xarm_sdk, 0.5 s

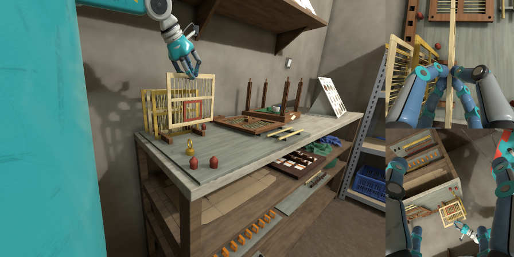R 368 -203 295, -15 62 -77, -39 68 62, 126, tips 0 -73 123, 72 0 123, 0 72 123, -72 0 123. L 455 540 247, 60 11 -79, 61 -70 37, 6, tips 0 10 122, 9 0 122, 0 -10 122, -10 0 122. Base. Head 55 16. Camera 131 77 215, 55 79 -28, 82 -57 0
right.set_servo_cartesian([367.7, -202.9, 295.4, 141.0, 8.2, -156.4])
right.set_gripper_position(850)
right.move_thumb(0.0, -72.6, 123.2)
right.move_index(72.4, 0.0, 123.3)
right.move_middle(0.0, 72.4, 123.3)
right.move_ring(-72.4, 0.0, 123.3)
left.set_servo_cartesian([455.2, 540.4, 247.0, 155.0, -29.4, 53.7])
left.set_gripper_position(40)
left.move_thumb(0.0, 9.7, 122.0)
left.move_index(9.5, 0.0, 122.3)
left.move_middle(0.0, -9.7, 122.3)
left.move_ring(-9.7, 0.0, 122.1)
base.move(0.0, 0.0, 0.0)
head.move(55.0, 16.1)

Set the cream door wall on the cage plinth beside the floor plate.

right.set_servo_cartesian([367.8, -202.9, 295.3, 141.0, 8.1, -156.4])
right.move_thumb(0.0, -72.5, 123.2)
right.move_middle(0.0, 72.3, 123.3)
left.set_servo_cartesian([531.5, 495.0, 322.6, 154.9, -29.5, 53.7])
left.set_gripper_position(0)
left.move_thumb(0.0, -2.9, 114.0)
left.move_index(-11.3, 0.0, 108.5)
left.move_middle(0.0, 11.1, 108.4)
left.move_ring(10.2, 0.0, 109.1)
base.move(-0.1, 0.0, 0.0)
